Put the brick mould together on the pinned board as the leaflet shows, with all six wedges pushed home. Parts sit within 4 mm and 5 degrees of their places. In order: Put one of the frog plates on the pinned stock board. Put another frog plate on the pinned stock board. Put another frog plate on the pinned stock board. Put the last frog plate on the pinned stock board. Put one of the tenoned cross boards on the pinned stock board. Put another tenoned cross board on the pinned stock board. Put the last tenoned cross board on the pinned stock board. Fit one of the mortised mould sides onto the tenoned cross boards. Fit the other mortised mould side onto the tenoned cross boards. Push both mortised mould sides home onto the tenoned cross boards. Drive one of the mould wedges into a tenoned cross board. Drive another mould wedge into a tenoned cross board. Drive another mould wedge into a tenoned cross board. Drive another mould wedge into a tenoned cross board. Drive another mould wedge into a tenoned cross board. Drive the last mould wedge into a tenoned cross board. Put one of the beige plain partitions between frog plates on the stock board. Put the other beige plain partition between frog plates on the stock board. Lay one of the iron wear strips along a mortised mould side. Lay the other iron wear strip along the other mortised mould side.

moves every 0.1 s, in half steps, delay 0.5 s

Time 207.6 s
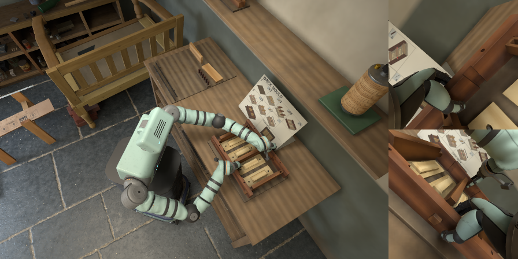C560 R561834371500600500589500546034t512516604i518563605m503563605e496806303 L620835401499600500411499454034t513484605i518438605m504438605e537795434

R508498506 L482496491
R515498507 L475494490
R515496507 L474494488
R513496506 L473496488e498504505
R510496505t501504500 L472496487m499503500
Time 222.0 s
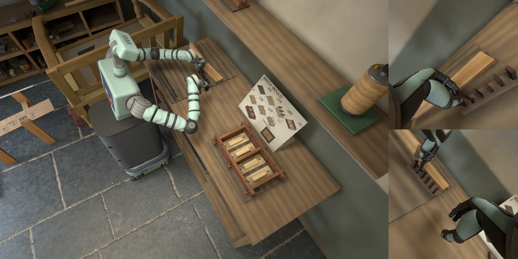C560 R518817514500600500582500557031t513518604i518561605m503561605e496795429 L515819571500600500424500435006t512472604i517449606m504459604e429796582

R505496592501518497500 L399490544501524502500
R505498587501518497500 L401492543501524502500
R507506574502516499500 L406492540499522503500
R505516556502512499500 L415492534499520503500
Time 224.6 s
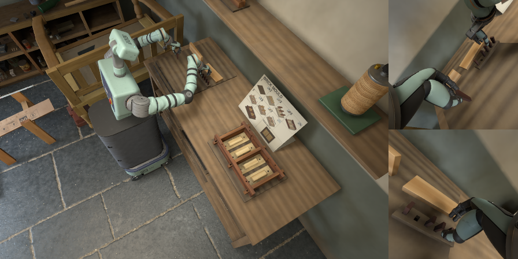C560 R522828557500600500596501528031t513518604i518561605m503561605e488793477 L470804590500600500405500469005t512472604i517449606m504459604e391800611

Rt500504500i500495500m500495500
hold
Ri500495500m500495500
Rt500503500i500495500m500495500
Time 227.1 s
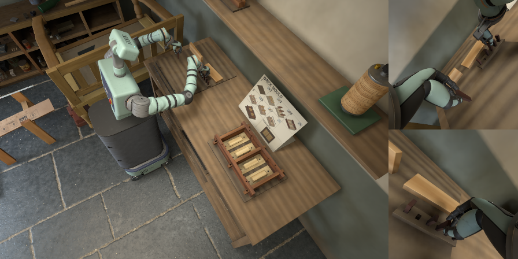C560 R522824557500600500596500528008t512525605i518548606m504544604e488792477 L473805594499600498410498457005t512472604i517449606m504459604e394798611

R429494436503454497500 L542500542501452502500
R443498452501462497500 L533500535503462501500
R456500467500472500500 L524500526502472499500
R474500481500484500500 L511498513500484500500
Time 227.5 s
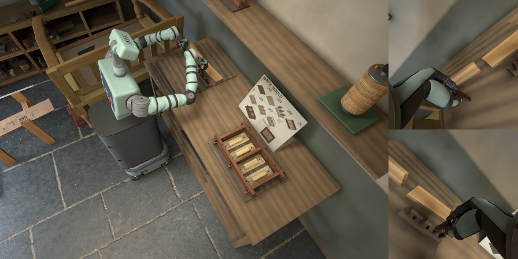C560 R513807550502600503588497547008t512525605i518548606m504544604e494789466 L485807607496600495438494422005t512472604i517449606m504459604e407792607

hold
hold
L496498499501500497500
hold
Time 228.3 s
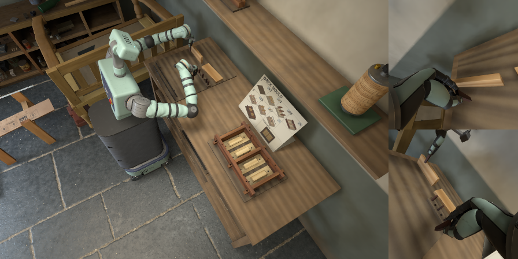C560 R500807538504600506569493572008t512525605i518548606m504544604e496794452 L494808616496600494466493406005t512472604i517449606m504459604e417787601

R497498499 L497494499
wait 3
B500497498
B501487490
B503473480
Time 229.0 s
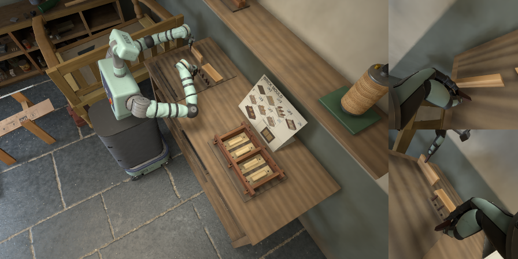C560 R500807539504600506569493572008t512525605i518548606m504544604e496794452 L494807616496600494466493406005t512472604i517449606m504459604e417787601

B503460471
Rt502507498 B503450464
B504444459
B504441457
Lt502494499i500507498 B504442458
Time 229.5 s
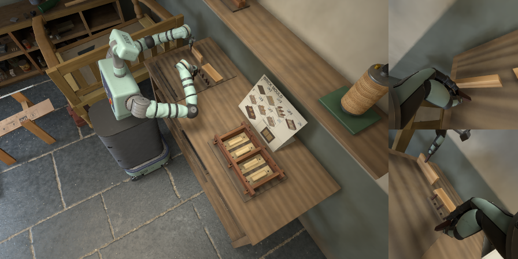C560 R502807534504600505570493571008t512525605i518548606m504544604e498794443 L498808612496600493464492407005t512472604i517449606m504459604e424787595

B504448461
B503456467
R496496506 B502467476
B502481486
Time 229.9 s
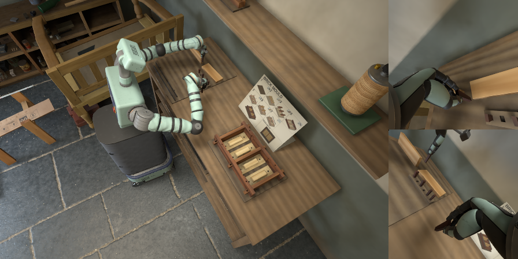C560 R520807498504600506578493562008t512526604i518549606m504544604e505794408 L525807576495600495453493412005t512472604i517449606m504459604e449787568

B501492493
R496496512498500501500 B504490492
B508479483
B513465473
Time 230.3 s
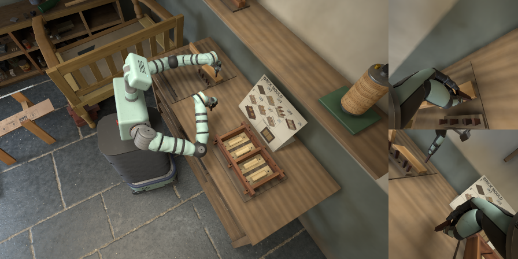C560 R533807463505600505585493553008t513526604i518549606m504544604e507794379 L545807540494600496444493418006t513472605i518449606m504459604e467787544

B516454465
B518447459
B519444457
B519445457
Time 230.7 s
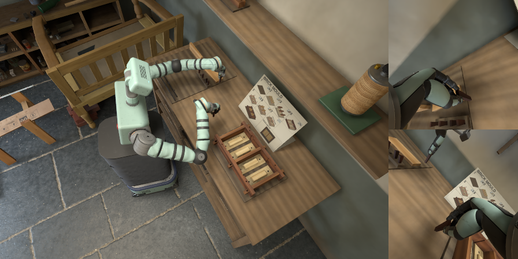C560 R535807457505600504586494550008t513526604i518549606m504544604e508794370 L550807533495600494441492419006t513472605i518449606m504459604e475787535

B517449460
B515456466
B512467474
B508479483
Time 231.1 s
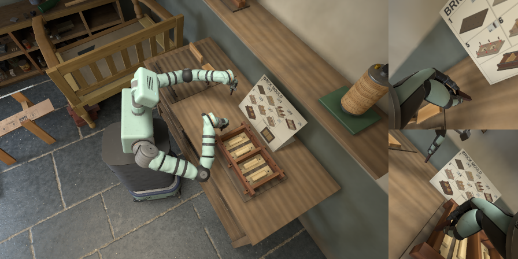C560 R549808420505600504591494540008t513526604i518549606m504544604e512794337 L573807493494600496432493427006t513472605i518449606m504459604e498787506

hold
hold
hold
hold
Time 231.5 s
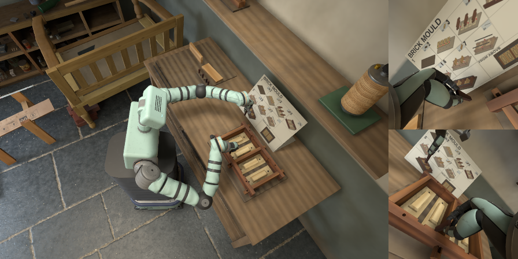C560 R557807384506600504595494530008t513526604i518549606m504544604e511794309 L589807455493600497425493435006t513472605i518449606m504459604e515787478

hold
hold
hold
hold
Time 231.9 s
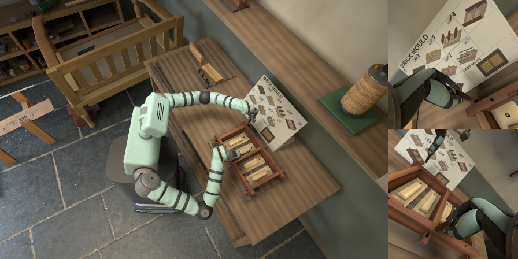C560 R558807379506600503596494528008t513526604i518549606m504544604e511794306 L591807450494600497423493436006t513472605i518449606m504459604e517787475

R496498501 L496500501
R490514491502506499500 L497516499497496499500
R487532481503512497500 L500532494497492499500
R493536486501510497500 L497536492499494498500
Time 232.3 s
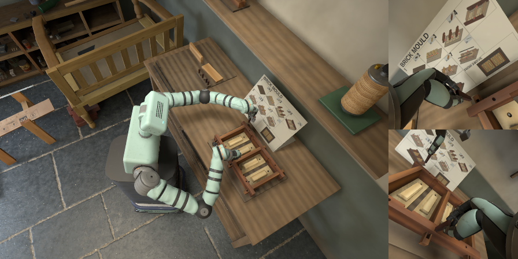C560 R558807379506600503596494528008t513526604i518549606m504544604e511794306 L591807449493600497423493436006t513472605i518449606m504459604e517787475

R498532494 L494530496
R500518500 L496516499
hold
hold
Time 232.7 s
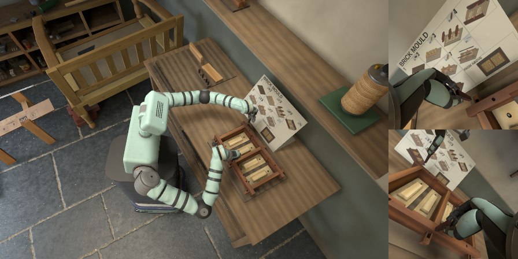C560 R557810378506600504597493525008t513526604i518549606m504544604e509797304 L591810449494600495425492435006t513472605i518449606m504459604e517789474

hold
hold
hold
R498502505502502499500 L494502500500498500500
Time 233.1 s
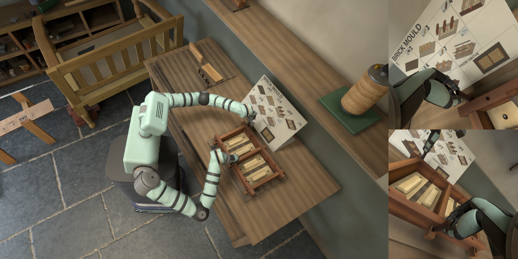C560 R557816377507600504597492522008t513526604i518549606m504544604e508800304 L592816448495600495426493433006t513472605i518449606m504459604e516791474

R498508507 L491508499501498502500
R499512504 L494512500
R499510503 L496512499
R498506501 L496506499
Rt503506498i499492497
hold
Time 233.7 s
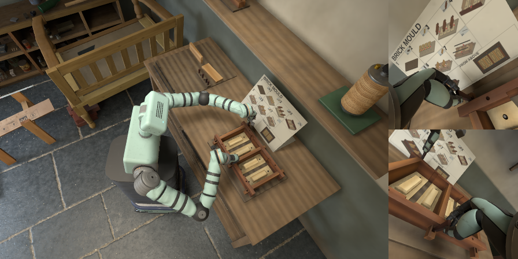C560 R557817377507600505597492521008t513526604i518549606m504544604e508801304 L591817448494600495426493433006t513472605i518449606m504459604e516792474

hold
hold
R497504499 L497502499
R499510498502502499500 L497508499
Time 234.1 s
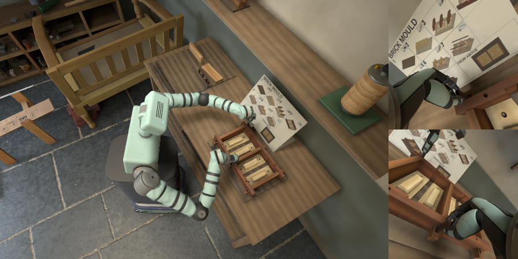C560 R557819378507600505597492521008t513526604i518549606m504544604e507802304 L591820448494600496426492433006t513472605i518449606m504459604e515793475

R500514500 L497512499
R498512501 L497510499
R497506499 L496504499
Rt501507499i499494498 L496500499500498500500
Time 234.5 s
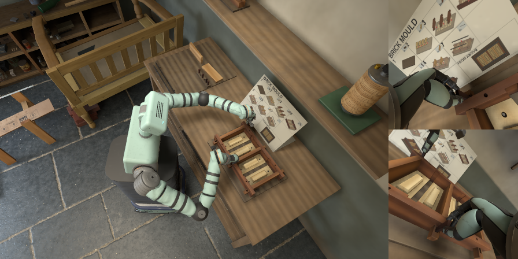C560 R557819378507600505597492521009t514525604i518548606m504544604e507802304 L591820448494600496426492433006t513472605i518449606m504459604e515793475

hold
L497496499500500500500
R498498501t500506499i500495498 Lt502495499i500505499
Rt500502499i500498499 Lt501498500i500502500
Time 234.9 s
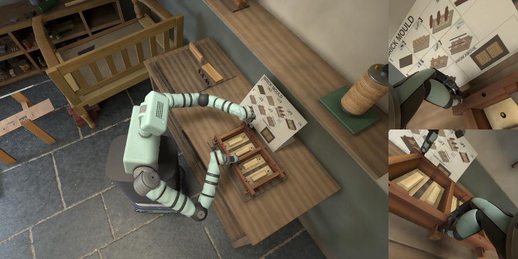C560 R558823378507600505598492520009t514525604i518548606m504544604e506804304 L591823448494600496426492433006t513472605i518449606m504459604e515795475

Rt500499500i500501500 Lt500501500i500499500m500499500
Rt501498500i500501500m500502500 Lt500501500m500498500
Rt501498500i500502500m500503500 Lt500502499i500498499m500497500
Rt501497500i500502500m500504500 Lt500503500i500498500m500497500
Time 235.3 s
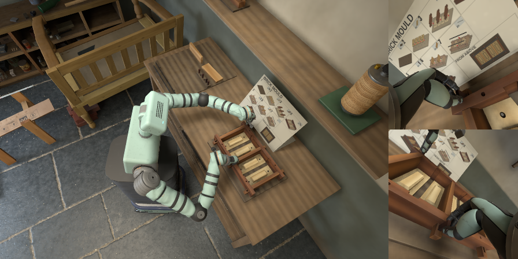C560 R558823378507600505598492520009t513525605i517548606m504544604e506804304 L591823448494600496427492432006t513472605i518449606m504459604e515795474

Rt500495500i500506500m500507501 Lt500506500i500494500m500492501
Rt499497500i500506500m500509501 Lt500505500m500487501
Rt499500500 Lt500502500i500497500
Rt499502500m500505501 Li500500499
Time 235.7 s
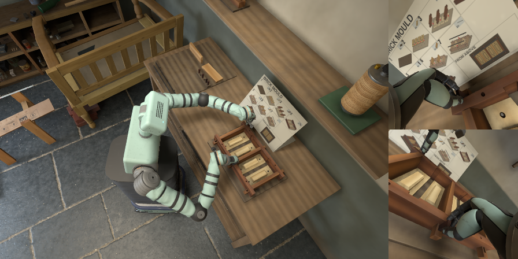C560 R558823378507600505598492520011t513523605i518550606m504545604e506804304 L591823448494600496427492432009t513474605i518448606m504458604e515795474

Lm500497500
Rt500502500
hold
hold
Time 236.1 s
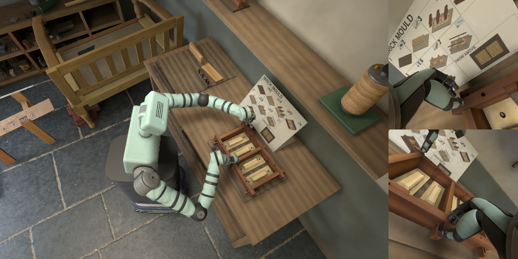C560 R558823378507600505598492520022t513519605i518555606m504553605e506804304 L591823448494600496427492432021t513479605i518442606m503449605e515795474

R488494496498500505500 L503494503503500497500
R478492493494500508500 L510492509506500494500
R476494493493500509500 L510494511506500492500
R479498495494500508500 L508498510506500492500
R484502497496500506500 L505502507
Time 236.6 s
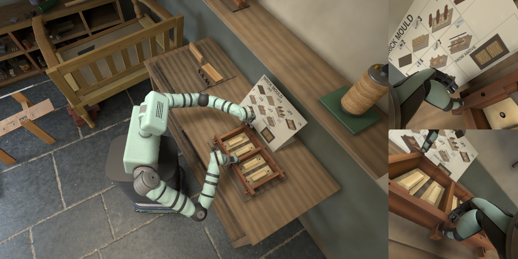C560 R558823378507600505598492520022t513522605i518557606m504556605e506804304 L591823448494600496427492432022t513478605i518443605m503444605e515795474

R491504499 L501504502
R496502499501500502500 L497502499
R497500499
hold
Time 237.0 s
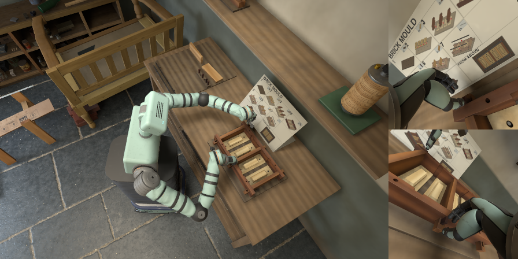C560 R553823376501600501598499520021t513522605i518557606m504556605e506802304 L593822450499600500427499432022t513478605i518443605m503444605e515794475

Ri500500499
hold
hold
hold
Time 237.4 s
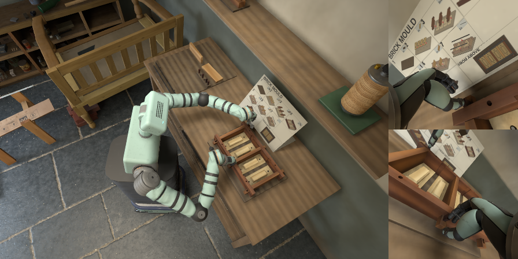C560 R552824376500600501598500520021t513522605i518557606m504556605e506803304 L594823451499600500427500432022t513478605i518443605m503444605e515794475

hold
R497476497t500495500i500505500m499505500 L495472493500502500500t500504500i500496501m500495500
R499458490i500506501 L495452479500506500500
R500462464500502500500t500496500i500504501 L490462448500518500500
R501478438m500502500 L484482419500528500500
R502490423500502500500 L481492405500532500500
R503494418500504500500e464504445 L483496404500534500500
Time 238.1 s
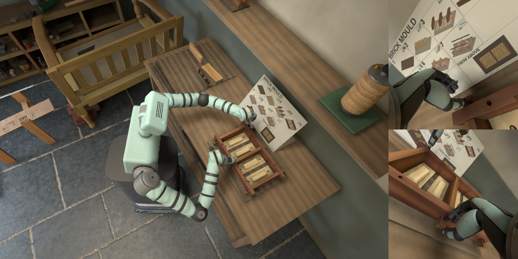C560 R552822376499600501598500520023t513522605i518557605m504557605e507802303 L594821450499600500426500433023t513479605i518443605m503443605e515794475

R504496420e461504450 L484496406500534500500
R503498425498504501500e462500452 L484496408500534500500
R502496434 L486498418499530498500
R502496444 L485496429499526498500
